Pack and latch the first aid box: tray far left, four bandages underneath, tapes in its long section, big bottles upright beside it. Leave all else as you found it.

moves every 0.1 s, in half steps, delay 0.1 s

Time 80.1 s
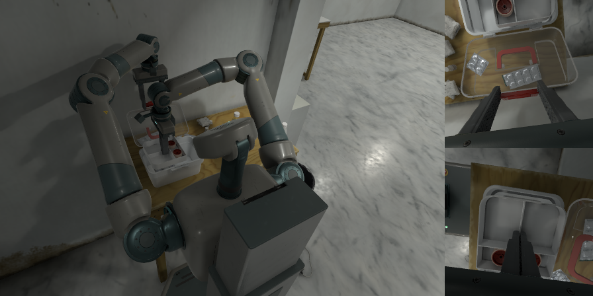C542 R458695453500600500450500586001e533613489 L440672501500600500413500450070e417610419

R499534498
R500532498
R499530498
R494522492
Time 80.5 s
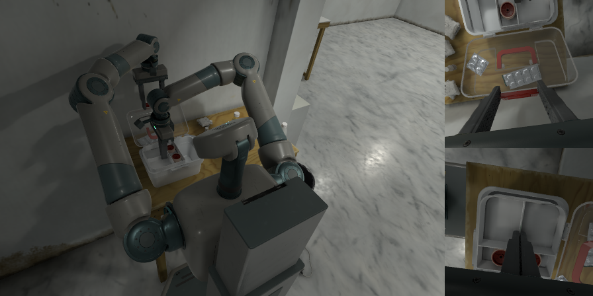C542 R457701452500600500450500586001e531616490 L440672501500600500413500450070e417610419

R490514491
R490504491
R495500495
hold
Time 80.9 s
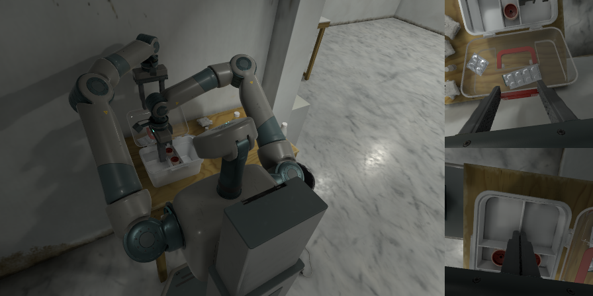C542 R456704451500600500450500586001e529617490 L440672501500600500413500450070e417610419

hold
R500498498500500500540
R500498498500500500540
R500500498500500500532
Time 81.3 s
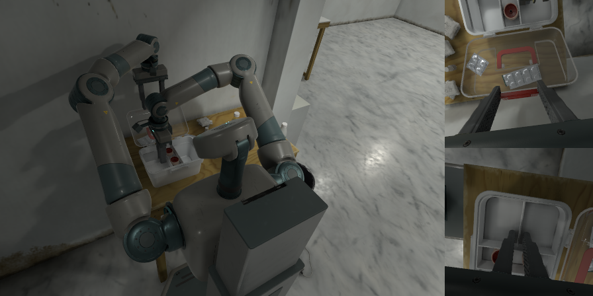C542 R455704451500600500450500587031e528617490 L440672501500600500413500450070e417610419

hold
R502494500
R502464500e510484494
R507432506e523470491
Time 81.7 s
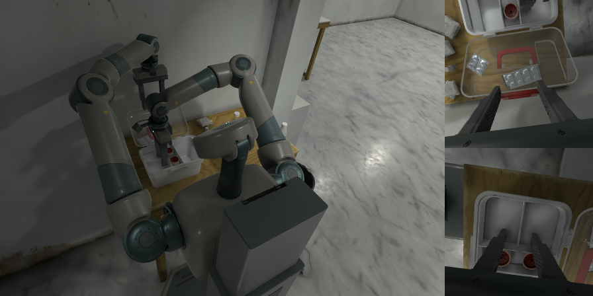C542 R455703451500600500450500587048e528617490 L440672501500600500413500450070e417610419

R531416528500494500500e551470502
R558424552500490500500e581482521
R581440576500484500500e605498535
R592452589500482500500e616510539
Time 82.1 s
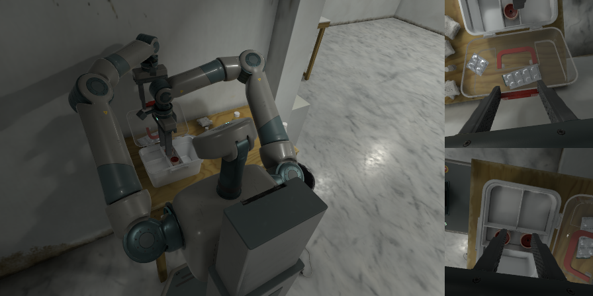C542 R461691457500600500447500585048e536612490 L440672501500600500413500450070e417610419

R597462594500482500500e619518538
R599468595500482498500e617524534
R601476595500482498500e614530529
R601482597500482498500e611534524
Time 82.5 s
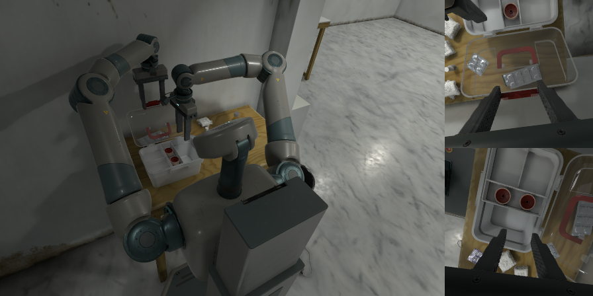C542 R477685473499600500438500578048e556614496 L440672501500600500413500450070e417610419

R601488597500482498500e610538521
R600494599500482498500e605540516
R599496597500482498500e600542511
R599498597500482498500e597544506
